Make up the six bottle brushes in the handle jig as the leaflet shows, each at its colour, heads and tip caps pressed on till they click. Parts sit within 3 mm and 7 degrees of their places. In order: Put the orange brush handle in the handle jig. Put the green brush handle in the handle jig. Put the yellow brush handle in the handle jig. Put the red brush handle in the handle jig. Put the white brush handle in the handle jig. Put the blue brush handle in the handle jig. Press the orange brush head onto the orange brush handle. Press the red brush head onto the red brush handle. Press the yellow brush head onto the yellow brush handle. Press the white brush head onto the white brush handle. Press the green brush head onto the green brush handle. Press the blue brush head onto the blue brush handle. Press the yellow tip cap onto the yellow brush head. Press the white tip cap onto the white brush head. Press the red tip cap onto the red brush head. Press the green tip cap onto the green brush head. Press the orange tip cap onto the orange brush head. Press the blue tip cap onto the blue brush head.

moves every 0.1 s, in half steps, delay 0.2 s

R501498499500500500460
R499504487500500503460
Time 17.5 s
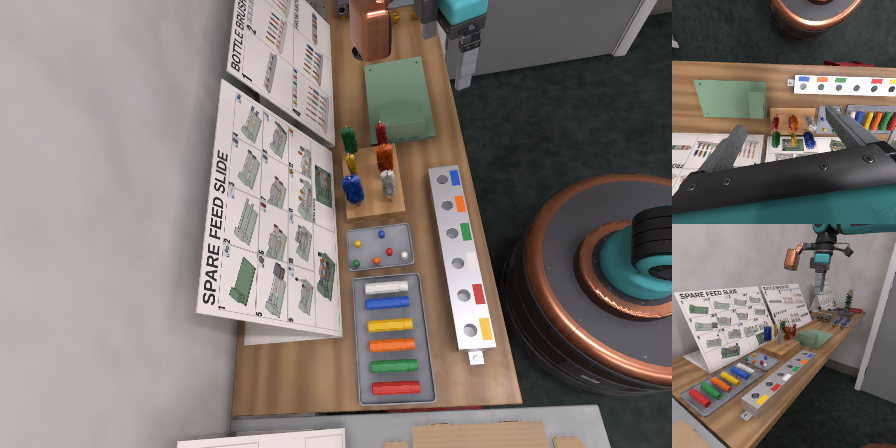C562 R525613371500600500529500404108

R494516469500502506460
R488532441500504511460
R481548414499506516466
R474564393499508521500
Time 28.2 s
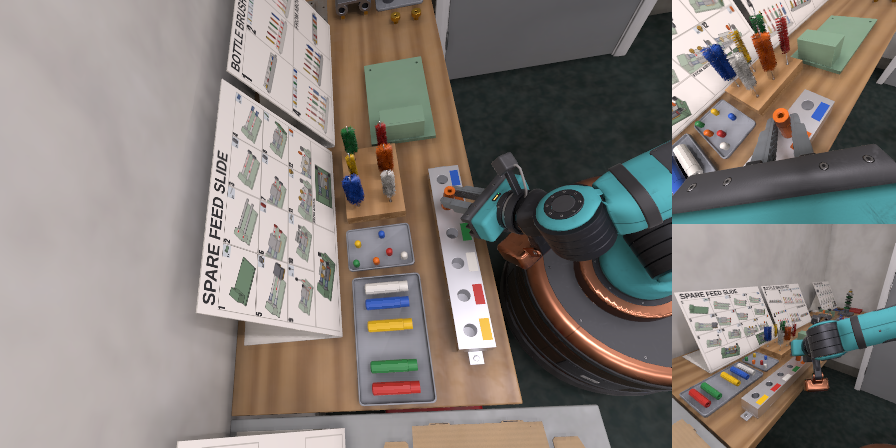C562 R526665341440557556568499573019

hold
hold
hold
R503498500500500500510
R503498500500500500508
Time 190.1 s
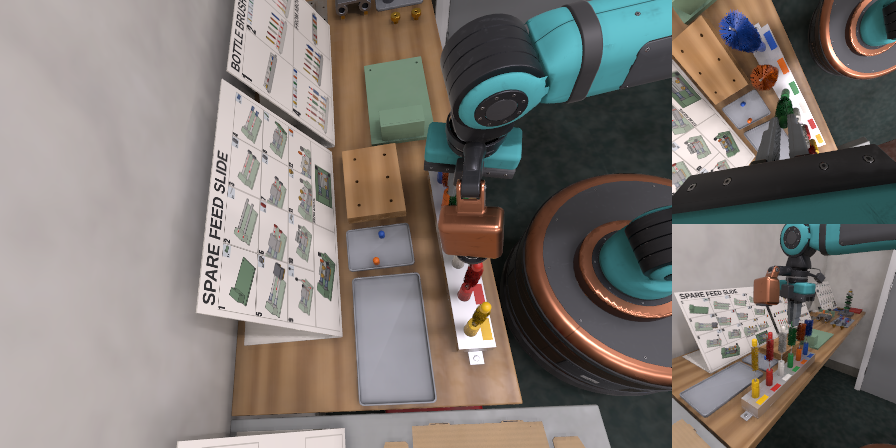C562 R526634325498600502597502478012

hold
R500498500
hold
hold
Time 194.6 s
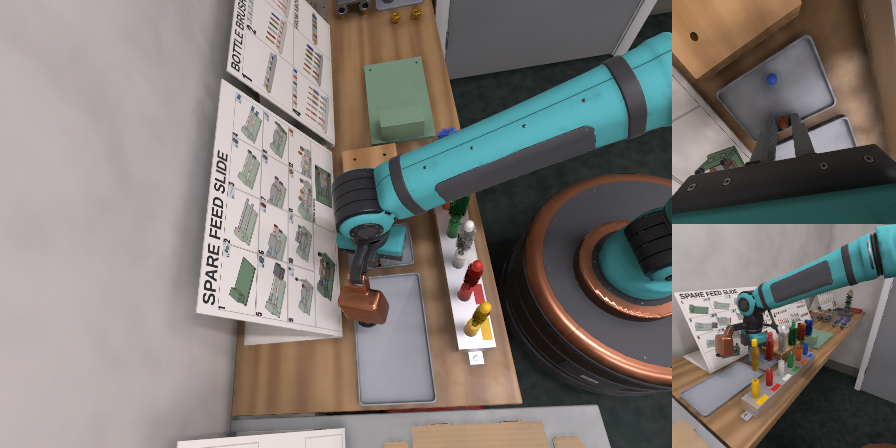C562 R490680316500600500597500477021

hold
hold
R501498499
R501494499
R501478499
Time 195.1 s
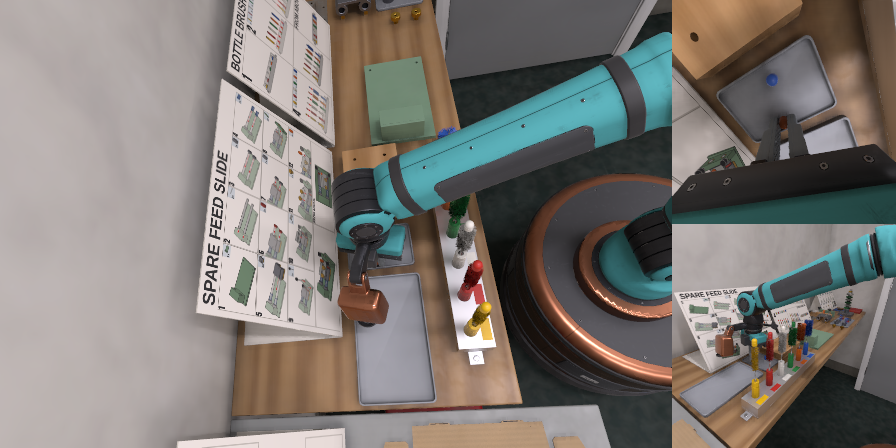C562 R490680316500600500597500477012

R503458500
R504442501
R507436504
R517434508
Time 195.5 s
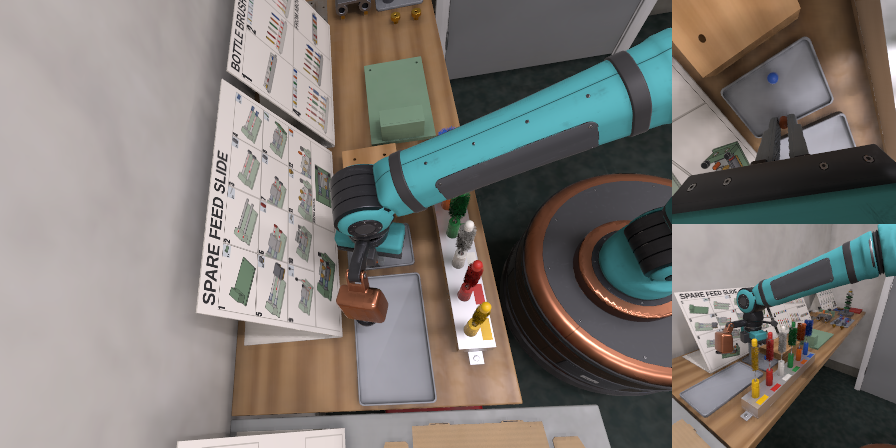C562 R490673316500600500597500477012

R527430515
R545420528
R560408539
R575396549
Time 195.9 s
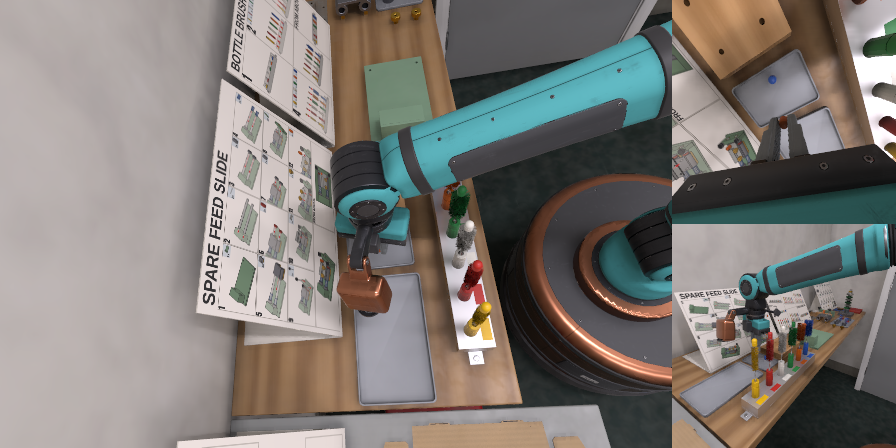C562 R495661319500600499597500477012

R585390553
R588388556
R588392556
R579404551
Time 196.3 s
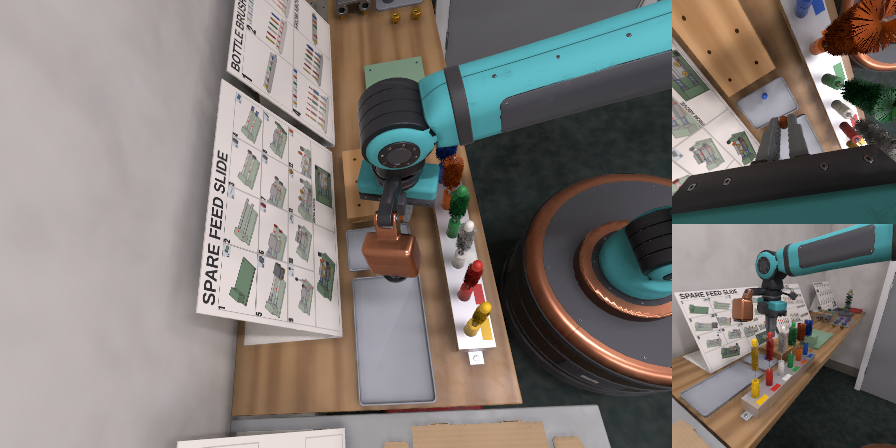C562 R507645327499600499597500477012

R571418545
R558436535
R548450531
R540466525
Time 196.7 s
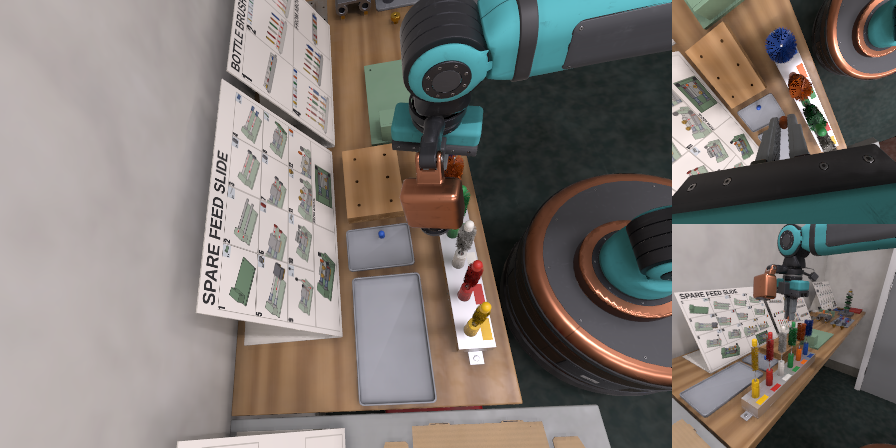C562 R520630336500600499597500477012

R534480522
R527500515
R518516510
R510518504
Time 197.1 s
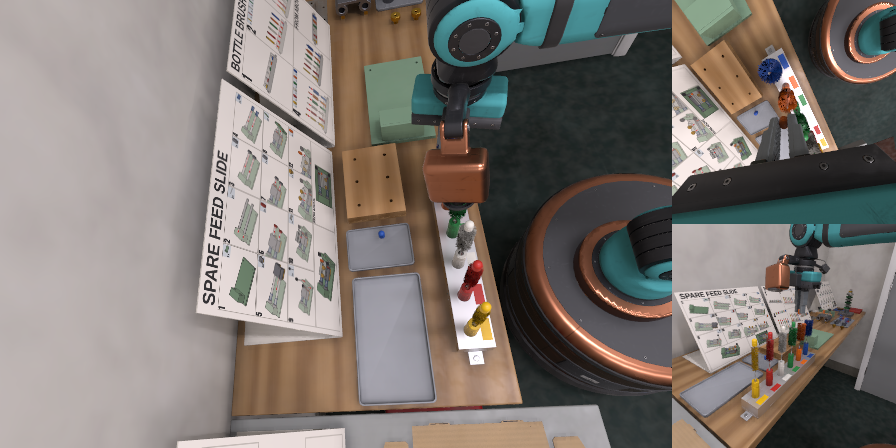C562 R525627340500600499597500477012

hold
hold
hold
hold
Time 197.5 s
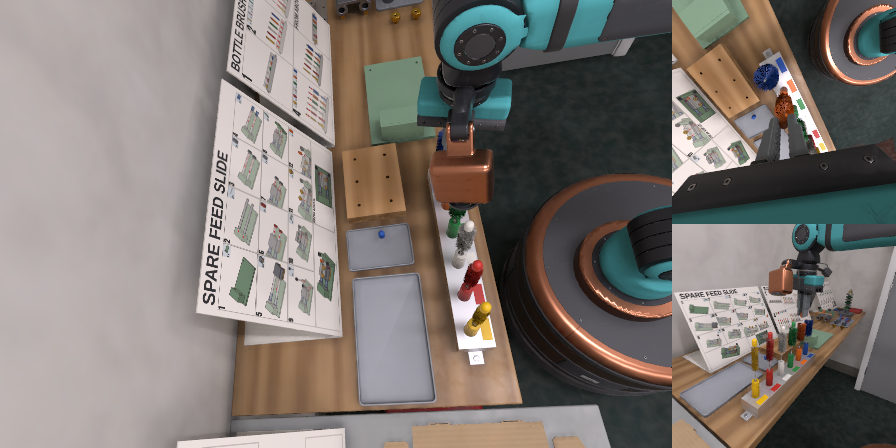C562 R526629340500600500597500477012

R504502501
R506506503500500503500
R506510503
R504510501
R503512500
R500512500
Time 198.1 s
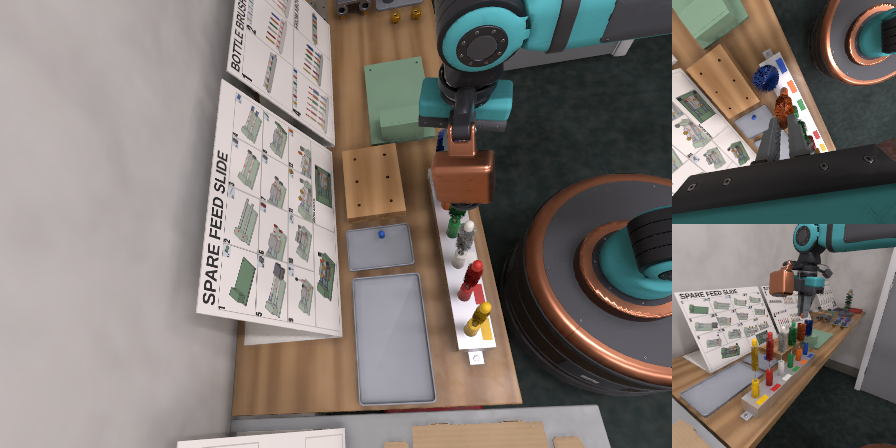C562 R526631340499600500597501477012

R499512499
R497510497
R499510496
R500510497
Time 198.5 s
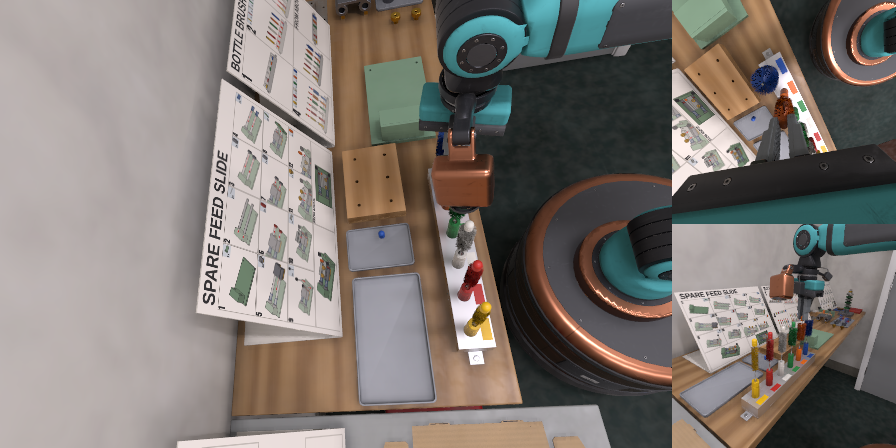C562 R526633340499600500597501477012

R501512499
R503516500
R503518500
R503518500
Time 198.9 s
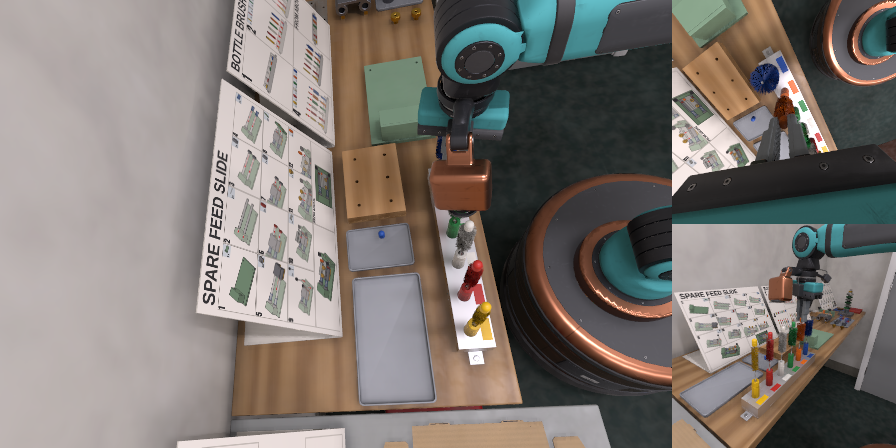C562 R526634340499600500597501477012

R500498500500500500500
hold
hold
hold
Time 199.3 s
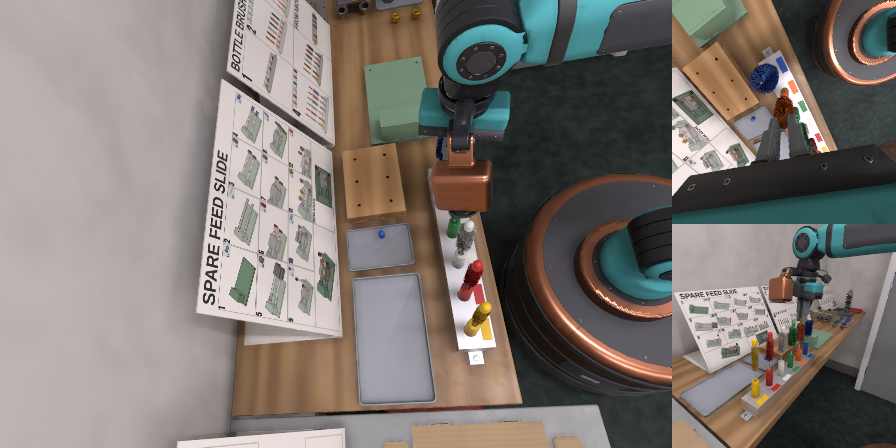C562 R525634340499600500597501477012

hold
hold
R503500500499500501511
hold
hold
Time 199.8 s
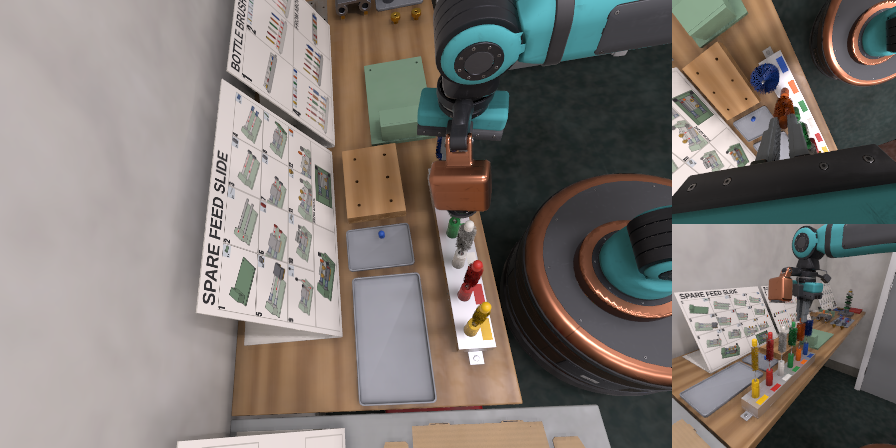C562 R525634340499600500597501477012

R503498500500500500500
hold
R503486500
R503472500
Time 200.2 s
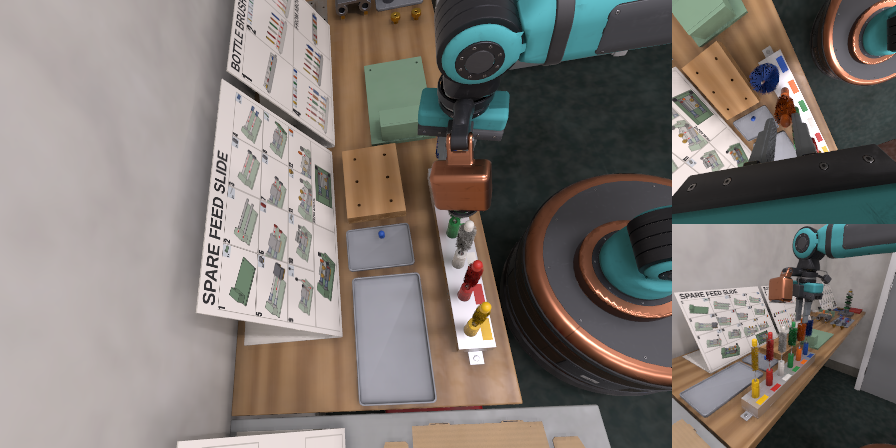C562 R526635340499600499597501477023

R500458497
R494456494
R487470487
R477490480499500499500
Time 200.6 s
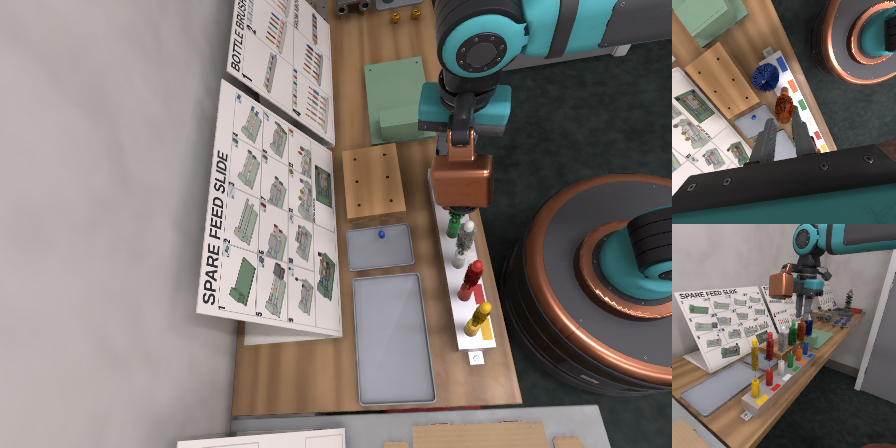C562 R525630340499600499597501477023

R472510477
R466526478
R460544478
R452560478
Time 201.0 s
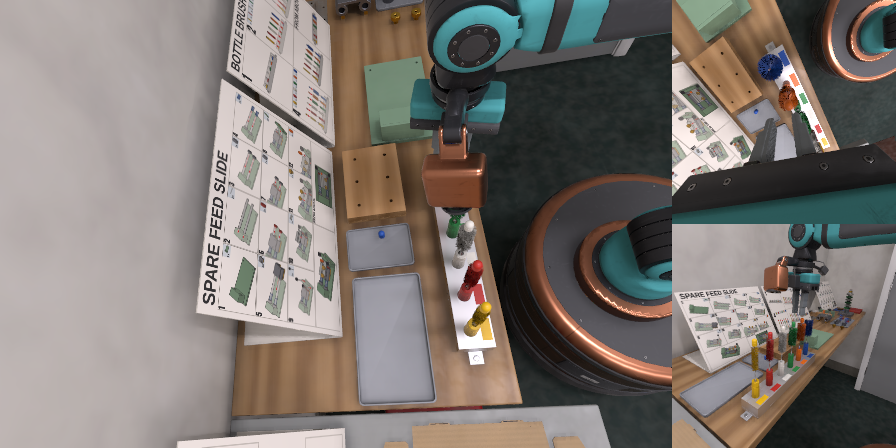C562 R521629337499600499597500477023

R441584480
R429608483500500500500
R425620485
R424624486501500499500
